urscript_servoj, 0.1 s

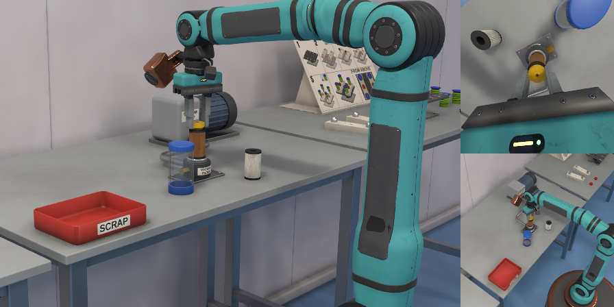R joints -7 -6 104 0 81 10, 590 65 136, 0 0 -100, 6 100 0, 32. Camera -866 1120 530, 76 -60 -25, -62 -79 2
servoj([-0.1237, -0.1072, 1.8236, -0.0031, 1.4203, 0.1811])
rq_move(181)

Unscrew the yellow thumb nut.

servoj([-0.1222, -0.1071, 1.8219, -0.0015, 1.4216, -0.3963])
rq_move(197)
